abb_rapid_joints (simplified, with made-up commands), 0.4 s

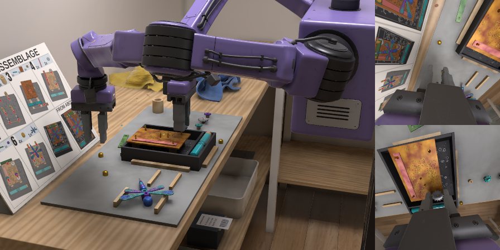R joints 123 8 54 103 -42 -67 93, 423 8 83, 1 0 -100, 2 -100 0, 30. L joints 103 31 66 78 -48 -91 -7, 586 173 88, -1 0 -100, -97 -22 1, 25. Torso joints 685. Base. Camera 11 1278 597, 28 -89 -36, -95 -30 1
T_ROB_R: MoveAbsJ [122.7,7.9,53.6,103.1,-42.0,-66.6,92.7], v10, fine, tool0;
T_ROB_R: g_MoveTo 29.9;
T_ROB_L: MoveAbsJ [103.1,31.4,66.3,78.2,-47.8,-91.1,-7.5], v10, fine, tool0;
T_ROB_L: g_MoveTo 25.1;
Set_torso [685.0];
Set_base [0.0,0.0,0.0];

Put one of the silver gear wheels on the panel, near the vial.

T_ROB_R: MoveAbsJ [121.9,7.5,52.8,103.0,-43.1,-65.3,92.6], v20, fine, tool0;
T_ROB_R: g_MoveTo 26.0;
